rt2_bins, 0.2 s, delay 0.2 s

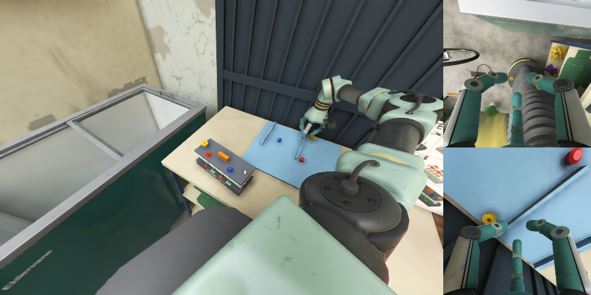R 279 -741 887, 0 0 -100, 77 64 0, 37, tips 0 -27 146, 23 13 146, -23 13 146. L 391 329 1064, -1 0 -100, 83 -56 -1, 39, tips 0 28 147, 24 -14 147, -24 -14 147. Base. Head -37 47. Camera 87 -50 1391, 54 -41 -73, -60 -80 0

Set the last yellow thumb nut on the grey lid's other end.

0 126 123 127 128 128 128 189 128 128 128 128 128 128 128 128 128 128 128 128 128 128 128 185 128 128 128 128 128 128 128 128 128 128 128 128 128 128
